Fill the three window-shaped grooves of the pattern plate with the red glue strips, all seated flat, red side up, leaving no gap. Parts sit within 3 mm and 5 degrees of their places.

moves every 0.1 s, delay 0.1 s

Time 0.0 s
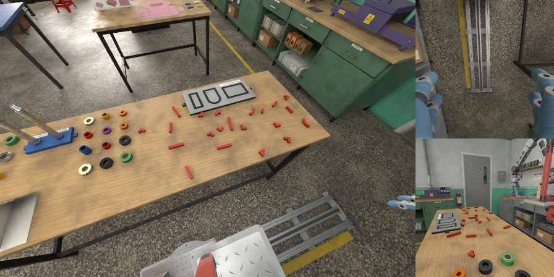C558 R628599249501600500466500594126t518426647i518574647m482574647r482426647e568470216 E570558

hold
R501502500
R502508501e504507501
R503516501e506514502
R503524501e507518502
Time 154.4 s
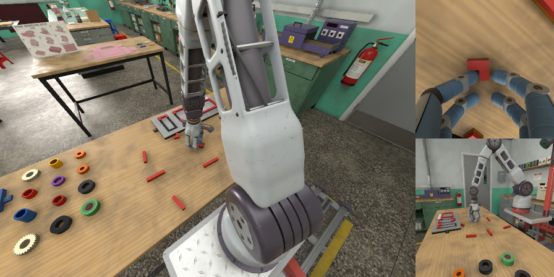C547 R483636371498600501469500405016t518485646i518517646m482515646r482485647e500488334 E464547

Rt500505500i500496500m500495500r500505500
Rt500502500i500496500m500495500r500505500
Rt500499500i500501500m500495500r500505500
Rm500495500r500505500
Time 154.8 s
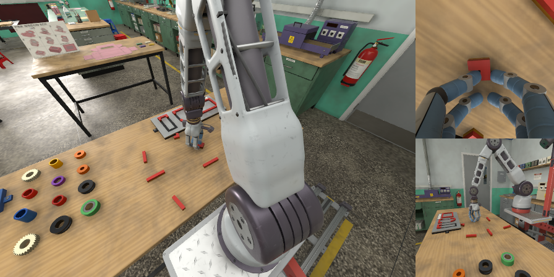C547 R483636371498600501469500405011t518488647i518515647m482510647r482491647e500488334 E464547

Rm500495500r500504500
Rt500506498i500492498m500495497r500505497
Rt500511496i500486495m500489494r500511494
Rt500513495i500481493m500485492r500516491
Rt500512495
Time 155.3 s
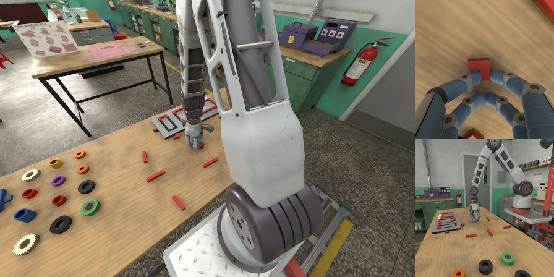C547 R483636371498600501469500405009t518490646i518514646m482506646r482494646e500488334 E464547

Rm500486493
hold
R500499500
R500494500
R500487500
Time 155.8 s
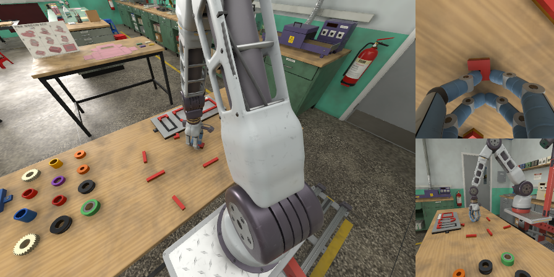C547 R483636371498600501469500405008t518490646i518514646m482506646r482495646e500487333 E464547

R499478501
R497474502500501501500
R489479508500505500500
R479488516499509500500
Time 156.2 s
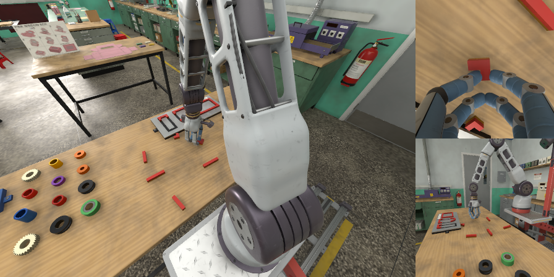C547 R482627372497600501468500405008t518490646i518514646m482506646r482495646e502483327 E464547

R465496526499515499500
R456499532499519499500
R451501535499521499500
R451501535499522499500
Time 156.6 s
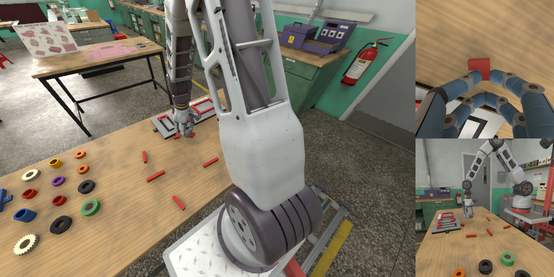C547 R466625383499600500446499416008t518490646i518514646m482506646r482495646e493489333 E464547

R451503535499522499500
R454505533500520500500
R464507527500516500500
R475507518500511500500
